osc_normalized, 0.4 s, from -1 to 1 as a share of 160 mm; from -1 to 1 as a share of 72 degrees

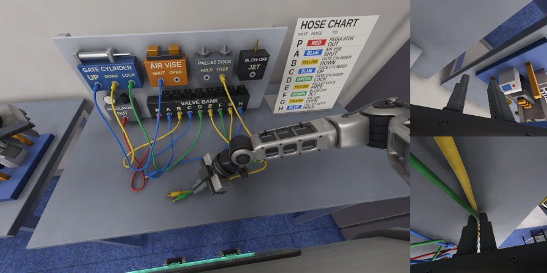R 290 -6 18, -11 58 -81, -98 -19 0, 6. L 430 450 180, 41 29 -87, -57 82 0, 30. Base. Head -7 52. Camera 114 -9 514, 61 -7 -79, -12 -99 0

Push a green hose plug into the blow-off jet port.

[-0.001, -0.004, -0.004, -0.003, 0.001, 0.000, 0.63, 0.000, 0.000, 0.000, 0.000, 0.000, 0.000, 0.45, 0.000, 0.000, 0.000, 0.000, 0.000]
